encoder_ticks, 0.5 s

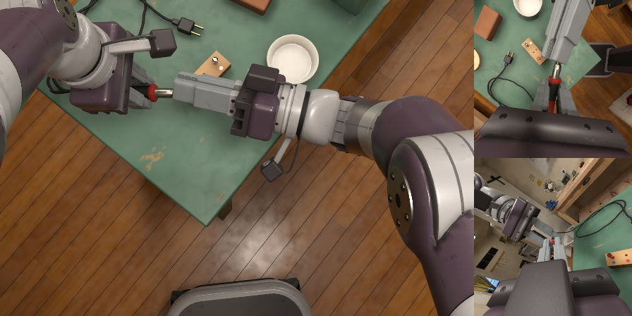R joints -1 65 34 65 -71 -81 60, 543 29 163, 34 94 -6, 65 -28 -70, 9. L joints -5 54 14 71 22 44 67, 547 90 146, -3 -26 -96, -98 18 -2, 19. Torso joints 878. Camera 339 -13 824, 16 -2 -99, -11 -99 0
2034,2791,2433,2783,1246,1126,2730,9,1995,2657,2211,2854,2304,2547,2816,19,878

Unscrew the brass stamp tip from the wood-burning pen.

2041,2784,2436,2790,1239,1123,2729,25,1997,2658,2211,2853,2295,2544,2818,0,878
